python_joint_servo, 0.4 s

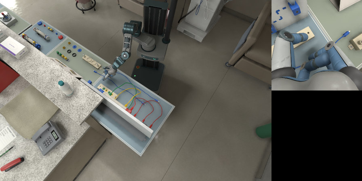R joints 111 -116 43 96 37 14 172, 506 -317 888, 37 -56 -74, -90 -3 -43, 56, tips 0 -45 158, -16 0 125, 0 30 158, 23 0 95. Torso joints 580. Base. Camera 1149 227 2247, -39 -14 -91, -29 96 -3
arm.servo_j([1.943, -2.017, 0.743, 1.679, 0.652, 0.245, 3.000])
arm.gripper.move(0.056)
arm.move_thumb(0.000, -0.045, 0.158)
arm.move_index(-0.016, 0.000, 0.125)
arm.move_middle(0.000, 0.030, 0.158)
arm.move_ring(0.023, 0.000, 0.095)
torso.move(0.580)
base.move(0.000, 0.000, 0.000)

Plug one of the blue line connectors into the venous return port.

arm.servo_j([2.113, -2.157, 0.992, 1.277, 0.858, 0.484, 3.007])
arm.gripper.move(0.057)
arm.move_thumb(0.000, -0.046, 0.158)
arm.move_index(-0.020, 0.000, 0.121)
arm.move_ring(0.023, 0.000, 0.099)
torso.move(0.579)
